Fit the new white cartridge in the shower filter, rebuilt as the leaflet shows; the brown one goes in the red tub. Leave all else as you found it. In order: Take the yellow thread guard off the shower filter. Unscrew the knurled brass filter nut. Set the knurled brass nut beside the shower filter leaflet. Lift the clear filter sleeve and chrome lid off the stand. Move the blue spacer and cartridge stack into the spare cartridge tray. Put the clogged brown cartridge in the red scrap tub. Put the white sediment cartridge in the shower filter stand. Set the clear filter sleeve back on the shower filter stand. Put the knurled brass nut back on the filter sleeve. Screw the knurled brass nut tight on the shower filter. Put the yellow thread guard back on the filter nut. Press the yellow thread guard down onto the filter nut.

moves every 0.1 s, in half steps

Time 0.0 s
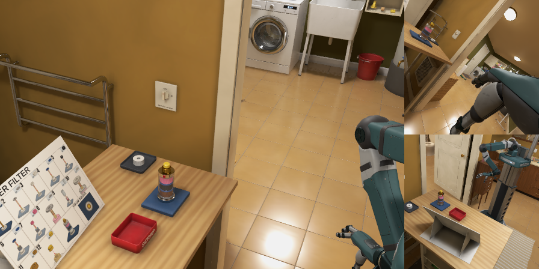C530 R619729484484588545479453586096t515488623i521606624m504606625e619633497

hold
B503500500
B511500498
B521500496
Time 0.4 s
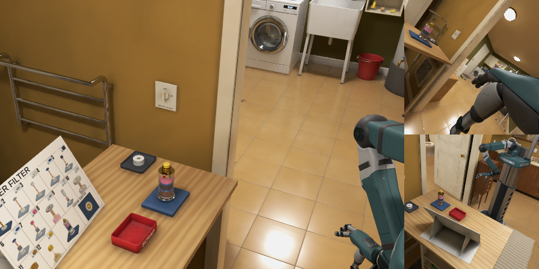C530 R617729485483588545480453586096t515488623i521606624m504606625e618633498

B532500495
B541500494
B550500492
B557499490
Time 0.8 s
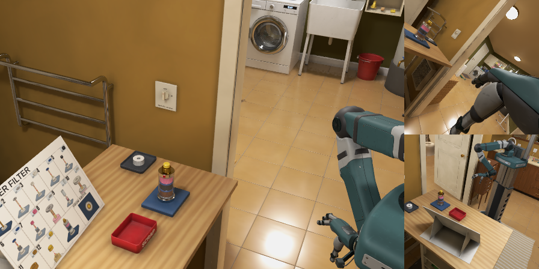C530 R605729499484588545481453586096t515488623i521606624m504606625e607633510

B563499489
B566499490
B568499491
B568499490
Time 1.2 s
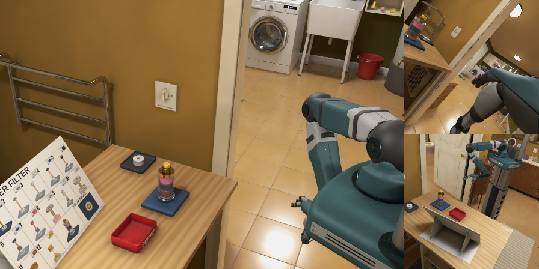C530 R587729520486588545484453587096t515488623i521606624m504606625e590633530

B567499490
B563499491
B558500492
B551500493
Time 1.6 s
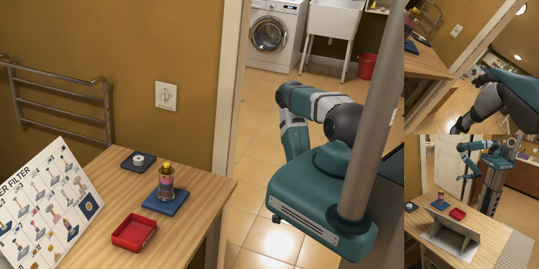C530 R570729539487588546486453587096t515488623i521606624m504606625e574633550

B543500492
B533500493
B523500496
B513500498
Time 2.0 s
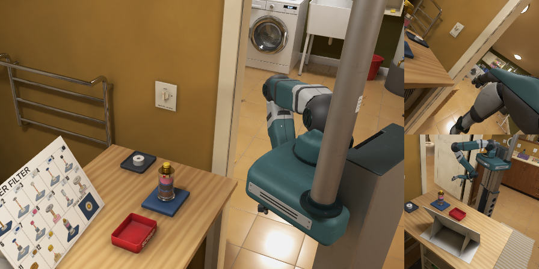C530 R562729549488588546488453587096t515488623i521606624m504606625e565633561

hold
hold
hold
hold
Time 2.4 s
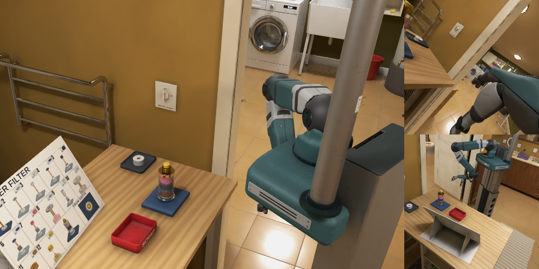C530 R562729549488588546488453587096t515488623i521606624m504606625e564633562

hold
R481492503496492499500t500511501i500489501m500488500
R461484506494484498500
R435474513491476496500t500513501i500487501m500488500
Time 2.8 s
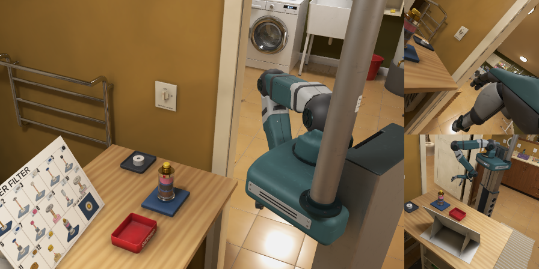C530 R557727550486590542481456587083t515498624i521595626m504596625e560628562

R413468517487470495500t500512500i500489500m500488500
R400462518485468494500t500512500i500489500m500488500
R396460517484468491500t500512500i500490500m500488500
R395460516485470490500t500505500i500499500m500499500
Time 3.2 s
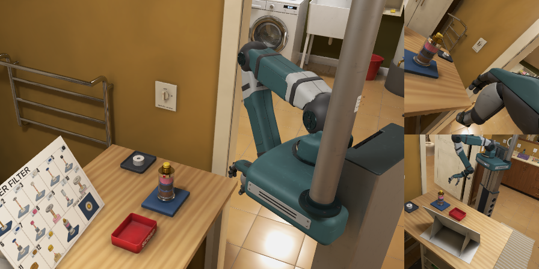C530 R536719554483594528458467585056t515511624i521583626m504582625e542605556

R395460516487472490500t501520498i500488499m500494499
R393460515487474490500t500503500i500497500m500498500
R393460515487476490500t501521496i500484497m500489498
R393458515487478488500t499493500i500503500m500499500
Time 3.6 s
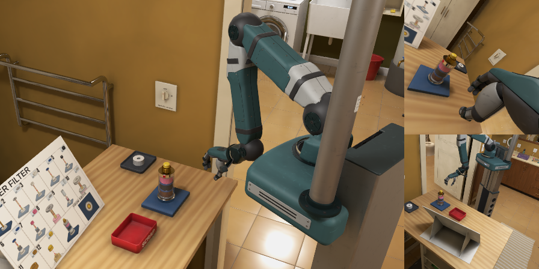C530 R516712557485597518442477578041t516521624i521576625m504579625e532581543

R393458515487480488500
R393460515487480488500
R393460513488482487500t500494501
R395462514488484487500
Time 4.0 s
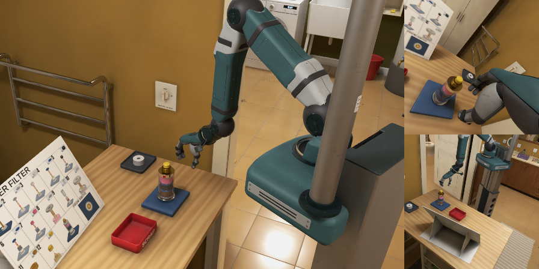C530 R492703560493600506429491570050t515514624i521579625m504579625e529567531

R398462513490486487500
R416470510491488490500
R441478507494492493500
R469488503497496497500
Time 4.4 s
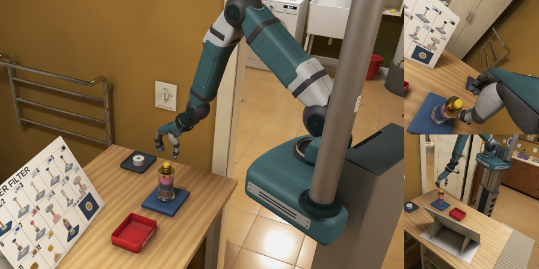C530 R476697563500600500423500564051t515514625i521579625m504579625e527563525

hold
hold
hold
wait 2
Re503502499
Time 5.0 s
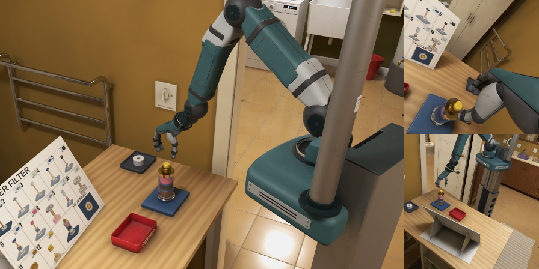C530 R476697563500600500423500564051t515514625i521579625m504579625e527563525

hold
Re507504494
Re509504493
Re510504491
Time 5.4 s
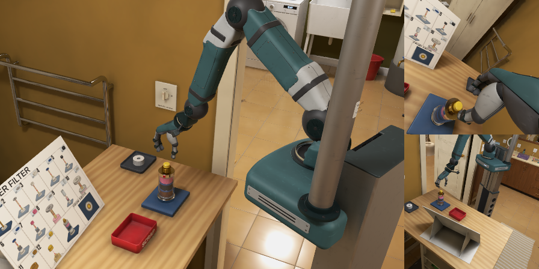C530 R476697563500600500423500564051t515514625i521579625m504579625e528564524

R500498500e510504491
Re513506490
Re513508490
R500498500e513508488
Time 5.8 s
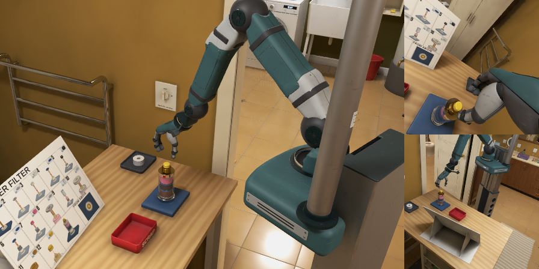C530 R476697563500600500423500564051t515514625i521579625m504579625e531565522

Re516510487
Re517512485
Re519514486
Re519514484
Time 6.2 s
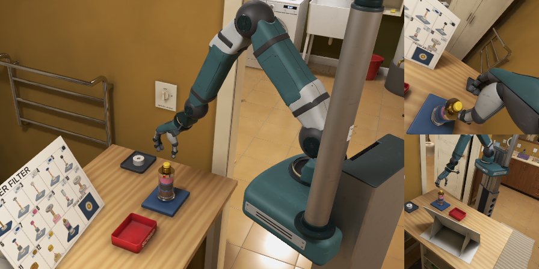C530 R476697562500600500423500564051t515514625i521579625m504579625e534568519

Re520516482
Re522518483
Re523518481
Re523520481
